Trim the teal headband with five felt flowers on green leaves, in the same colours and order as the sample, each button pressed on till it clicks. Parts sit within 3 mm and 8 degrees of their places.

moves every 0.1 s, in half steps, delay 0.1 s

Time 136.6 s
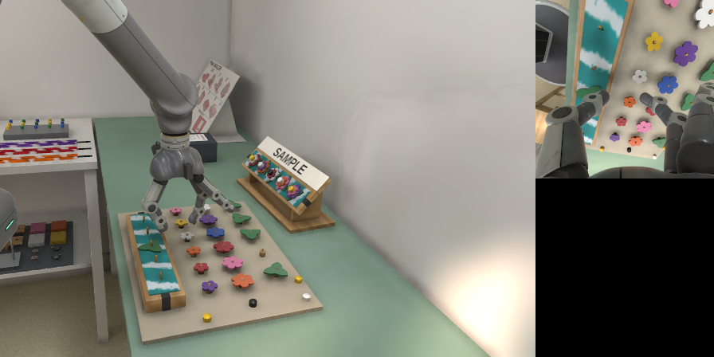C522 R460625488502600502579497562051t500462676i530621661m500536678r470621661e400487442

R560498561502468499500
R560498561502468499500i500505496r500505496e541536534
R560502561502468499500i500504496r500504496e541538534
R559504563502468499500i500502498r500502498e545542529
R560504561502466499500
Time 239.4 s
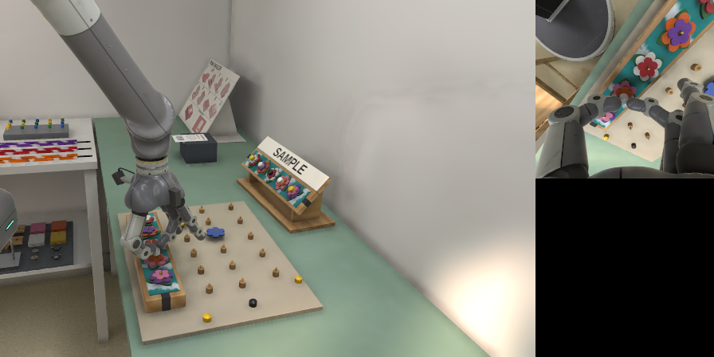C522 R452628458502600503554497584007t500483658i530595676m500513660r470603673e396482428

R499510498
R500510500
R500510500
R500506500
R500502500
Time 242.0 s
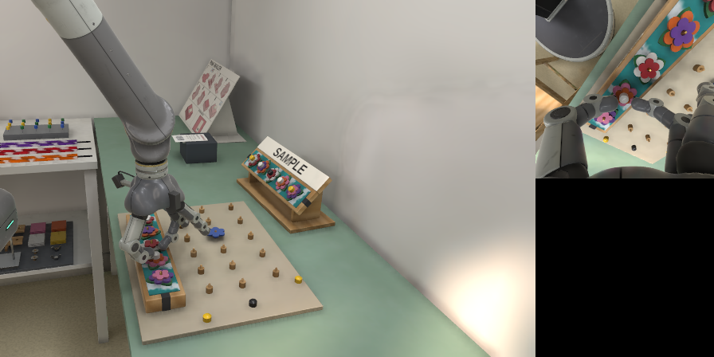C522 R452630458502600503554497584019t500478658i530619661m500520660r470621660e397482428

Rr500502498
hold
Rr500501499
R500498500r500503497
R500490497
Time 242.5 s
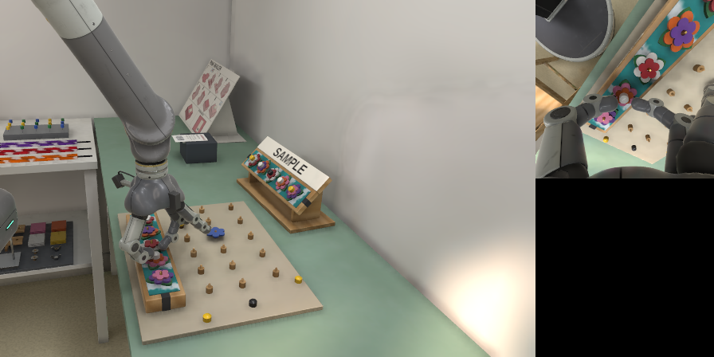C522 R452630458502600503554497584020t500477658i530624657m500520660r470622659e397482428

R507480493
R523482477
R539490458
R553498443
R560502433
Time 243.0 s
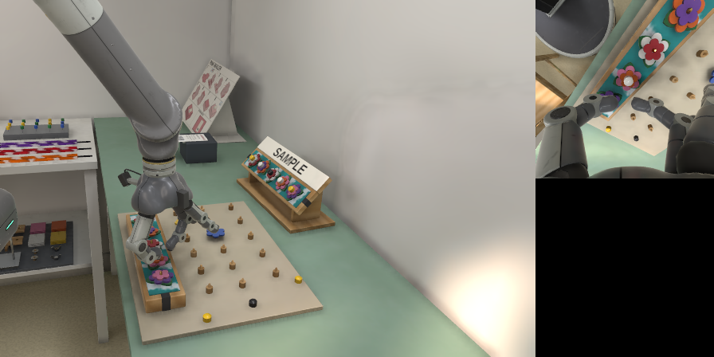C522 R458626451502600503554497584020t500477658i530624657m500520660r470622659e396482426

R564506431
R564510431
R564512431
R560512433
R550516445
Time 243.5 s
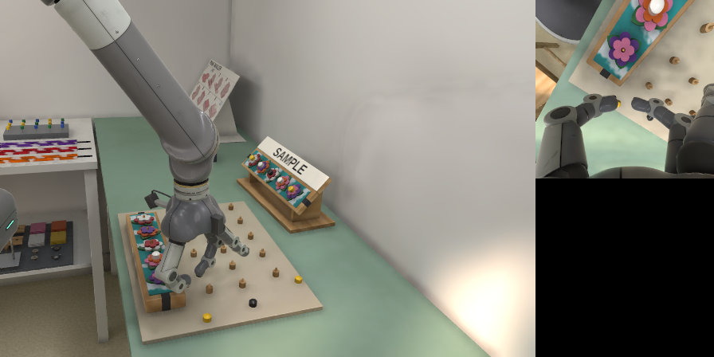C522 R476629433502600503554497584020t500477658i530624657m500520660r470622659e407486421

R535518463
R519516482
R505512494
R500508500
hold
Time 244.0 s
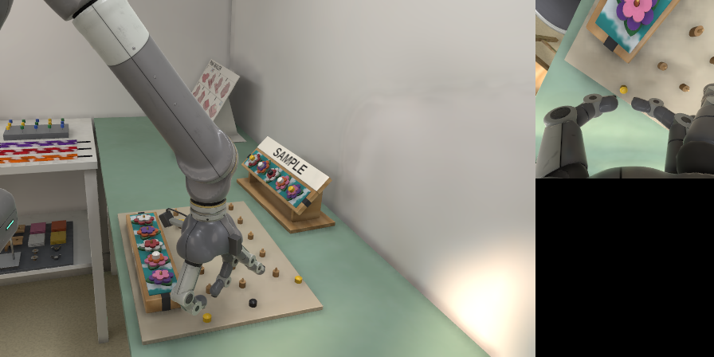C522 R482633426502600503554497584020t500477658i530624657m500520660r470622659e415490418

hold
hold
hold
R500520500
R500538500
R500540500
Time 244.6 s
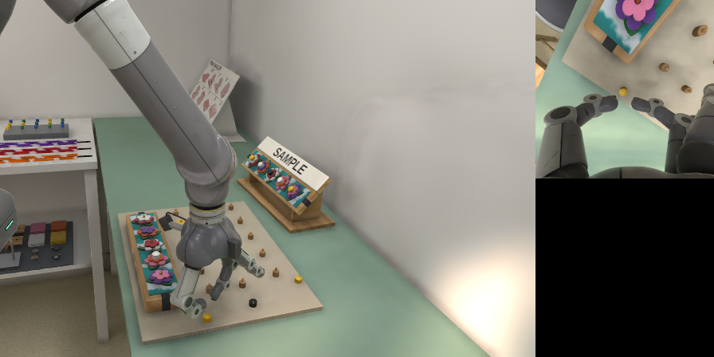C522 R482636426502600503554497584020t500477658i530624657m500520660r470622659e416491418

R500528500t500505499m500496500r500502498
R497516500m500495500
R500508500t500505500m500495500
R500504500t500504500m500495500
Rt500503500m500495500
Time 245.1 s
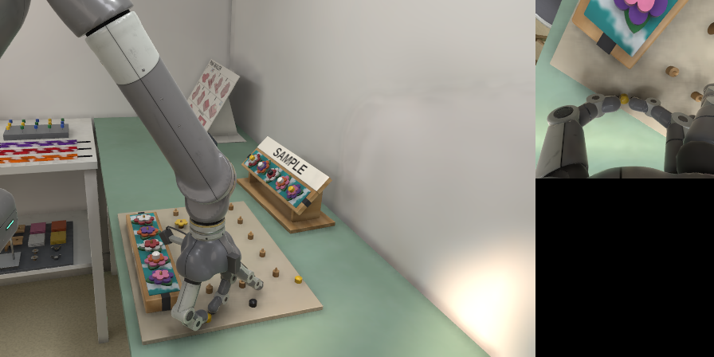C522 R482642426502600503554497584010t500482658i530624657m500516660r470621660e421494418

Rt500503500m500495500
Rt500500499m500498499
R499498498t500502498i500496504m500495497r500501499
R499482498t500503497i500493506m500493495r500496503
R497464502500502500500t500504497i500493506r500493506
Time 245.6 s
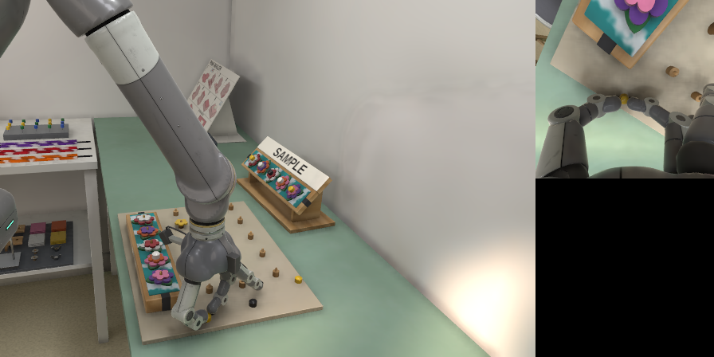C522 R482641426502600503554497584008t500482658i530623658m500514660r470621661e421494418

R483452514500506500500t500506497i500492506m500492496r500492506
R467450526500512500500i500492506r500494504
R449452538500516500500i500492506
R433458547501520502500i500492505r500495503
R428464553501522502500i500492505r500494504
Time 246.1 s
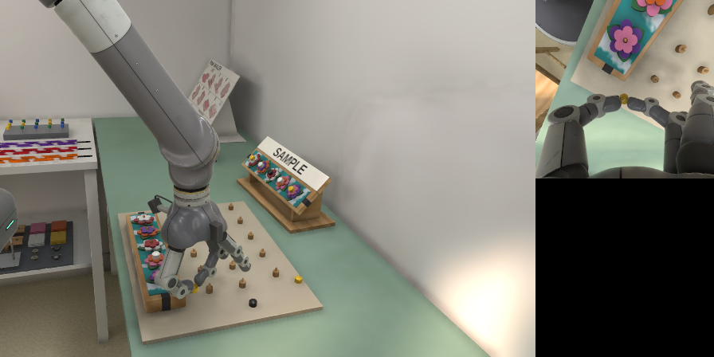C522 R473628432503600503562496578008t500482658i530611668m500514660r470609669e408486420

R429470552498520501500i500493504r500493504
R442484543498516501500i500492504
R459496532501512502500
R479506515i500494503r500497501
R493510505501502502500i500494503r500496502
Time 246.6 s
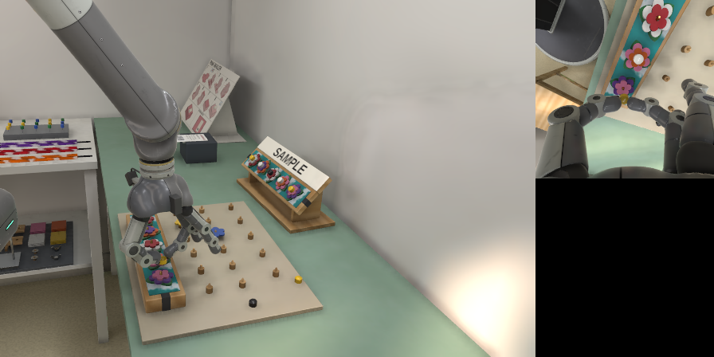C522 R458623443503600502573496568008t500482658i530600674m500514660r470602673e393481423

hold
R500504500i500497501r500496502
hold
R500500500
hold
hold
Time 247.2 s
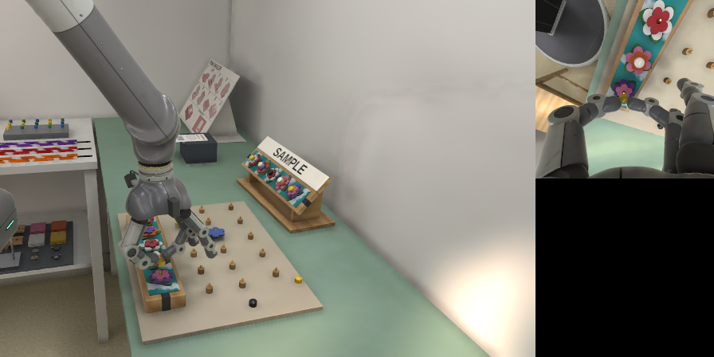C522 R457625444503600502574496567008t500482658i530594676m500514660r470596676e394481424

hold
R500502500
R500508500
R500510500
R500510500
R500510500
R500512500
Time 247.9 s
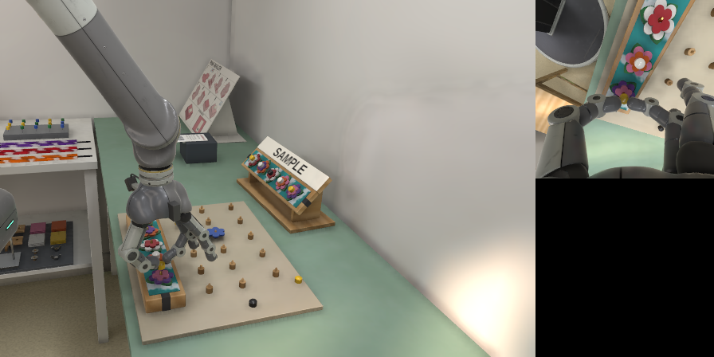C522 R457627444503600502574496567008t500482658i530594676m500514660r470596676e395481424

R500512500
R499512498
R499510498
R500510500
R500510500
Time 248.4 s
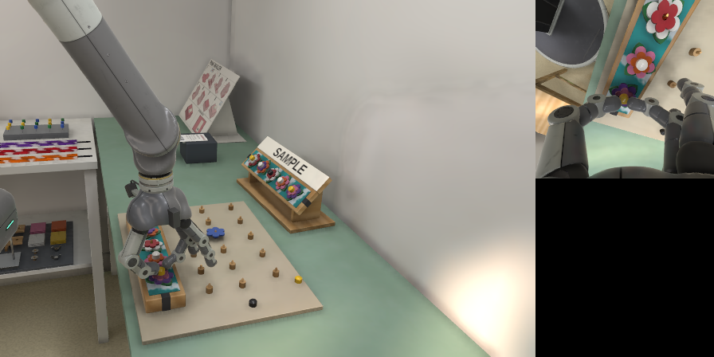C522 R457630444503600502574496567008t500482658i530594676m500514660r470596676e398482425

hold
R500502500
R500498500
R500496500
hold
hold
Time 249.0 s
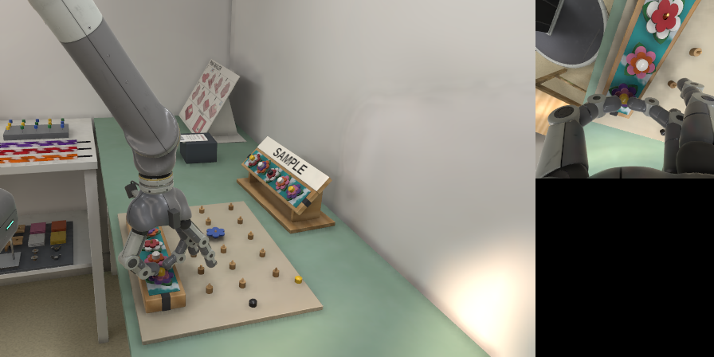C522 R457630444503600502574496567008t500483658i530594676m500514661r470596676e398483425

R500496500t500503499m500496498
Rt500500499m500500499
Rt500498500m500502500
Rt500497500m500503500
Rt500495500m500505500
Ri500514493m500505500r500513493
Ri500517491r500517490
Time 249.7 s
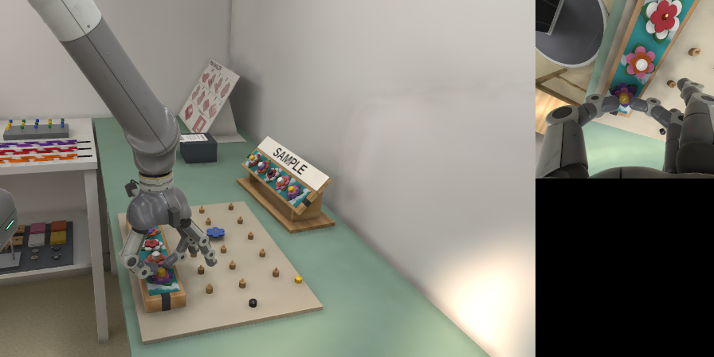C522 R457630444503600502574496567015t500479658i530595676m500517661r470596676e398482425

Ri500517490r500520487
Ri500516489m500501499r500515489
Ri500514490r500512491
Ri500510492r500508494
Ri500505496
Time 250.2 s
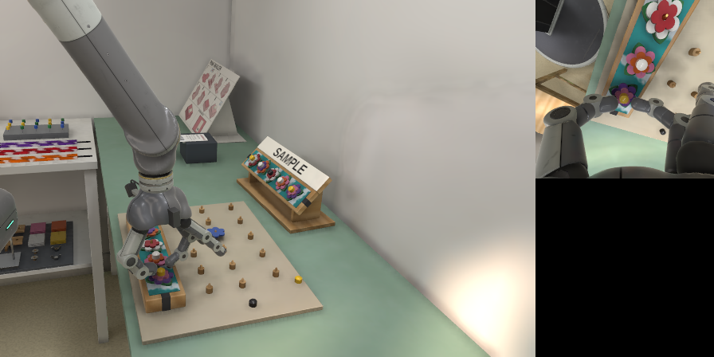C522 R457630444503600502574496567019t500477658i530622660m500520660r470622659e398482425

Ri500502498r500501499
Ri500504496r500501499
Ri500503497
R503494500i500504497
R504484499i500504496
R520480498i500502498
R547486494
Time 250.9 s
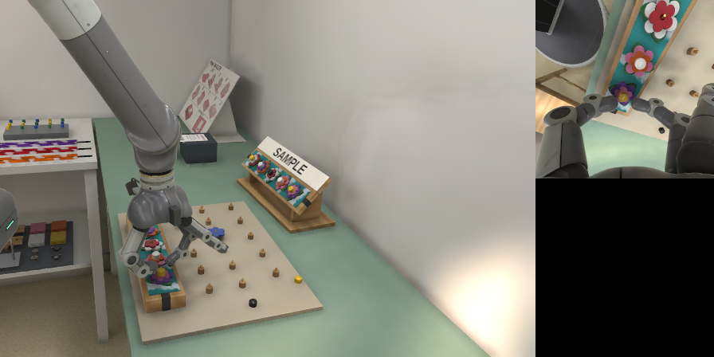C522 R458628444503600502574496568020t500477658i530624658m500520660r470623659e397482424

R572496491
R588502489
R595504489
R597506488
R595510489
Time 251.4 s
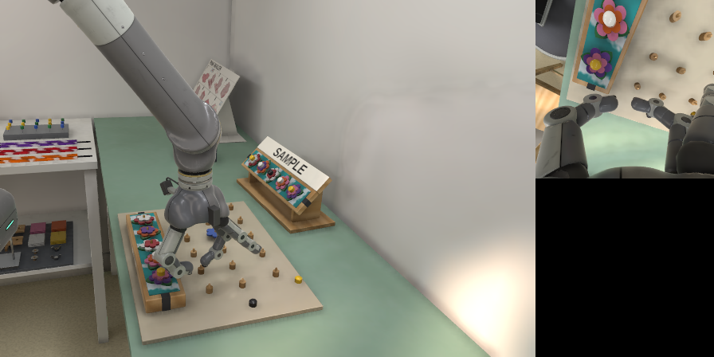C522 R478627441502600502574497567020t500477658i530625657m500520660r470623659e409487425

R595512489
R584514490
R565518491
R540518494
R516514498
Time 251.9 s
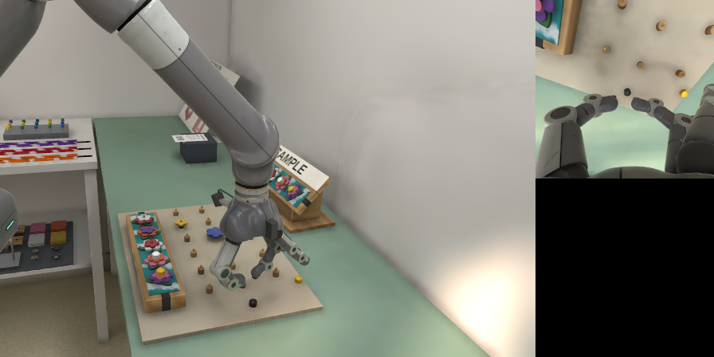C522 R501631439502600502574497567020t500477658i530625657m500520660r470623659e425498425

R503510500
hold
hold
hold
hold
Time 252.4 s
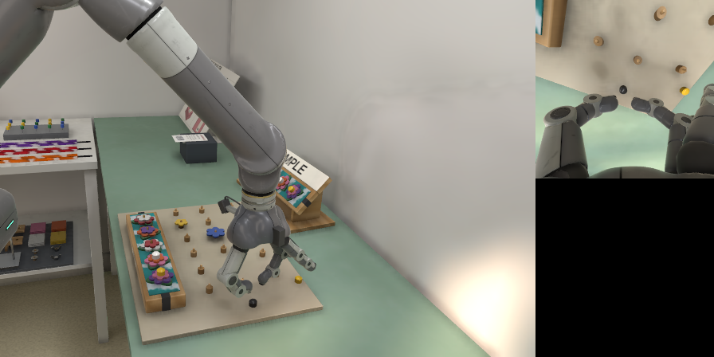C522 R503633439503600502574496567020t500477658i530625657m500520660r470623659e427499425

hold
R500520500
R498538501
R498540501
R500528500t500505499m500496500
R499516498m500495500
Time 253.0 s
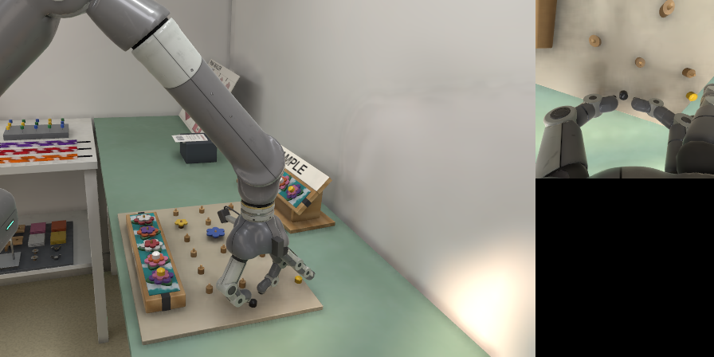C522 R503639439502600502574497567020t500477658i530625657m500520660r470623659e430502426

R500508500t500505500
R500504500t500504500m500495500
Rt500503500m500495500
Rt500503500m500495500
Rt500500499m500499499
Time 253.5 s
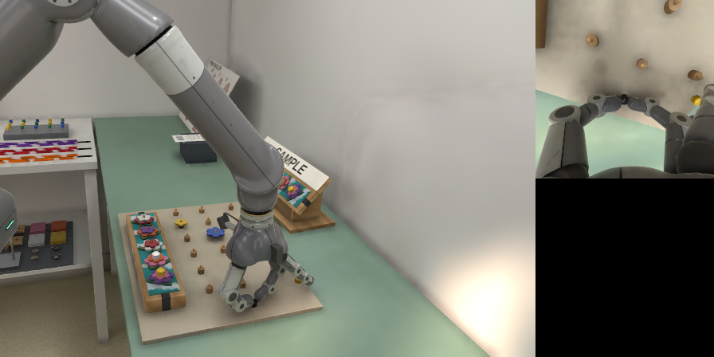C522 R503642439503600502574496567008t500483658i530625657m500514660r470623659e432503426

R500496500t500501498i500497503m500496497r500500499
R500482500t500503497i500493506m500494496r500496503
R497464502i500493506r500493506
R478456513t500505498i500492506m500493497r500494505
R455460527i500492506r500495503
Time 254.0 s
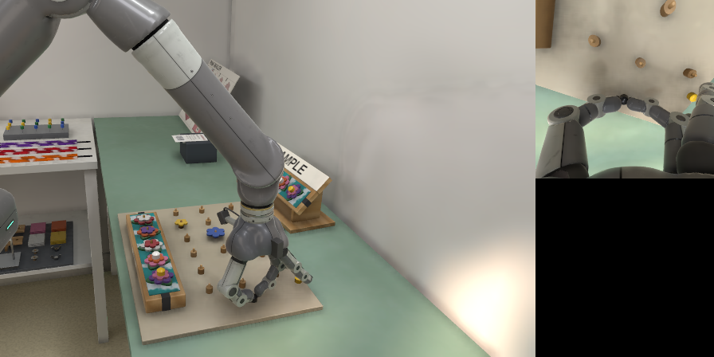C522 R503638439503600502574496567007t500483658i530619662m500513660r470616665e429501425

R433468540i500492506r500495503
R423474547i500492505m500492496r500496503
R418478550i500492505r500492505
R416480551t500505497i500493504r500493504
R418482550i500492504r500497502
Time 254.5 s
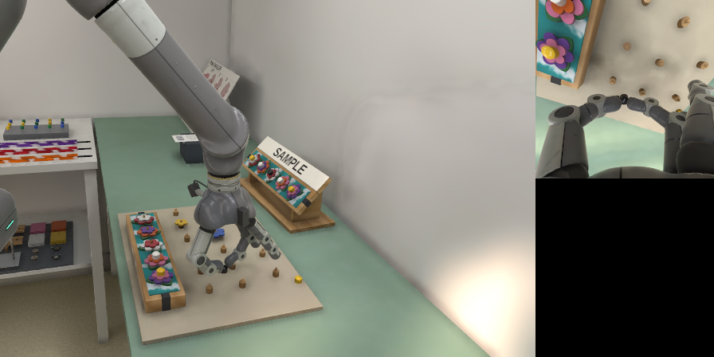C522 R485629449503600502574496567007t500483658i530607670m500513660r470609670e415491429

R418482550r500497501
R418484550i500494503r500497502
R415484550i500494503r500498501
R415486550r500497501
R420488549r500499500
